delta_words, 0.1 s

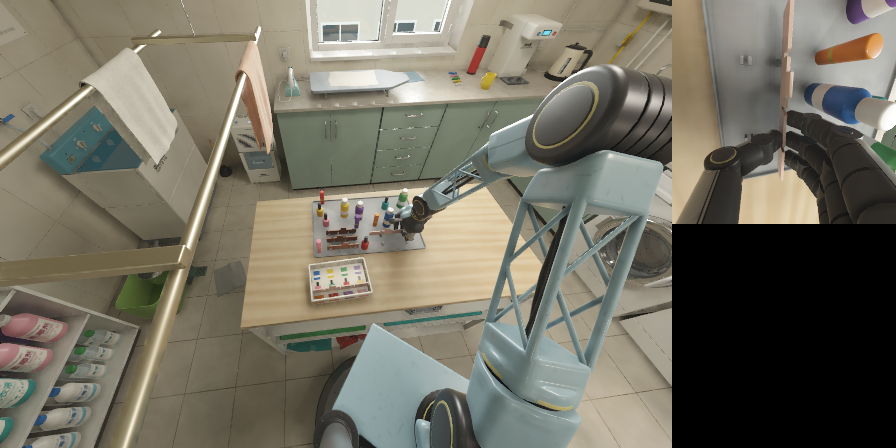R 302 820 584, -2 95 30, -9 -30 95, 0, tips 0 -12 175, 30 9 177, 0 9 177, -30 9 177. Base. Head 31 53. Camera 874, 0 80 60, 100 0 0

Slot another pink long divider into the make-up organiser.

R right 1 up 26 tipaway 0t500527485i500487494m500486494r500486494 B500500500 E499500
